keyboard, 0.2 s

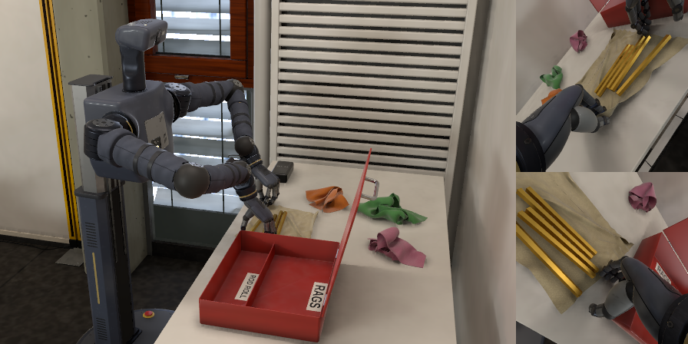R -6 920 1717, -27 96 -7, 96 26 -13, 60, tips 15 9 125, 21 84 125, 4 84 125, -12 85 122, -27 87 110. L 32 925 1974, 2 100 -2, -79 3 62, 0, tips 15 -40 125, 21 -51 126, 4 -49 125, -13 -47 121, -27 -49 109. Base. Camera 1747, 0 38 93, 100 0 0

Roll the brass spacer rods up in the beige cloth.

R> w4 x1
